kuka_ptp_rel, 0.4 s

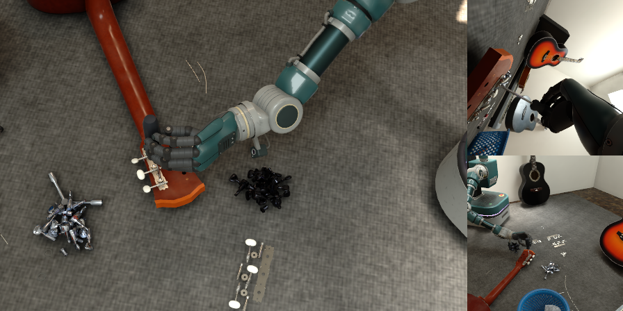R joints 13 61 -42 79 100 36 -109, 598 -492 156, 68 -72 -11, 73 66 18, 18, tips 3 28 123, 21 60 125, 4 63 126, -12 64 123, -27 63 109. Torso joints 8. Camera 823 -87 1004, -34 -33 -88, -80 60 8

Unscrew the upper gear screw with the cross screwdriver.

PTP_REL {A1 12.86, A2 2.45, A3 -19.63, A4 -18.71, A5 -42.51, A6 16.12, A7 48.12}
GRIP(3.8)
